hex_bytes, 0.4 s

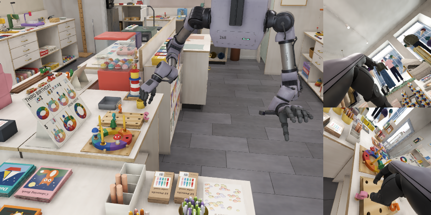R -89 657 1542, -19 98 4, -66 -10 -74, 13, tips 15 27 124, 22 66 126, 5 43 74, -11 40 66, -27 38 59. L 476 510 939, -8 45 -89, 3 89 45, 96, tips 15 12 123, 26 -105 124, 5 -106 125, -16 -106 122, -40 -102 103. Base. Camera 779, 0 41 91, 100 1 0

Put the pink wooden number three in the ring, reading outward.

80F7F48C0800800800DC8800800800800800800800800800800800800800800800800800800800800800000800800800800800800800800800800800800800800800800800800
